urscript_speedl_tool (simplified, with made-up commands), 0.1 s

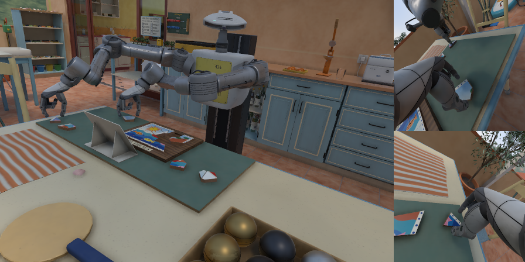R -602 398 1057, -2 100 -1, -93 -2 -36, 26, tips 14 22 134, 16 80 135, 6 47 80, -11 44 71. L -297 400 1150, -2 100 -1, 92 2 38, 42, tips 12 -11 134, 17 -91 136, 7 -47 80, -11 -43 71. Base. Camera 444, 3 37 93, 100 -8 0

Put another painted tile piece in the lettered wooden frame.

right: speedl(in_tool([0.000, 0.000, 0.000, 0.00, 0.00, 0.00]), a=5)
right: rq_move(193)
right: set_thumb([0.000, 0.000, 0.000])
right: set_index([0.000, 0.000, 0.000])
right: set_middle([0.000, 0.000, 0.000])
right: set_ring([0.000, 0.000, 0.000])
left: speedl(in_tool([-0.003, 0.001, 0.034, 0.04, 0.01, 0.04]), a=5)
left: rq_move(151)
left: set_thumb([0.000, 0.000, 0.000])
left: set_index([0.000, 0.000, 0.000])
left: set_middle([0.000, 0.000, 0.000])
left: set_ring([0.000, 0.000, 0.000])
set_base([0.000, 0.000, 0.00])
